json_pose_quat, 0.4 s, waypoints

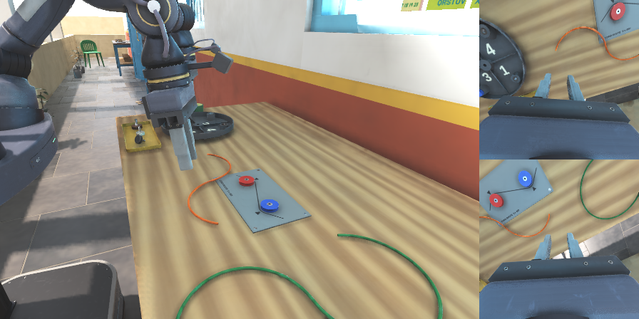R 509 -379 164, 13 -8 -99, -33 -94 4, 32. L 566 -20 165, 6 -4 -100, -33 -94 2, 32. Camera 462 -816 367, 27 86 -43, 95 -30 1
{"right": {"position": [0.509, -0.379, 0.164], "rotation": [0.031, 0.983, -0.164, 0.072], "gripper": 0.032}, "left": {"position": [0.566, -0.020, 0.165], "rotation": [0.016, 0.985, -0.165, 0.035], "gripper": 0.032}}

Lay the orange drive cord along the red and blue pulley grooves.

{"right": {"position": [0.544, -0.354, 0.062], "rotation": [0.074, 0.909, -0.372, 0.171]}, "left": {"position": [0.631, -0.039, 0.061], "rotation": [0.038, 0.920, -0.381, 0.090]}}
